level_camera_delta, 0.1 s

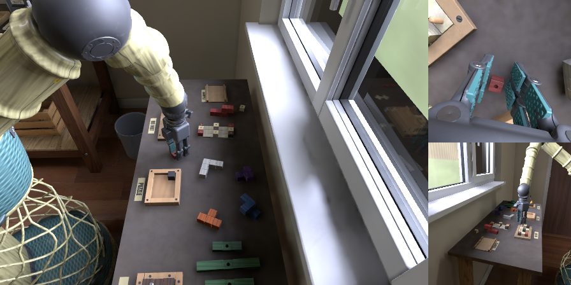R -117 755 664, 0 100 1, 66 1 -75, 31. Base. Camera 779, 1 73 68, 100 -1 0

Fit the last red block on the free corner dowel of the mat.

R500500500500500500469 B500500500
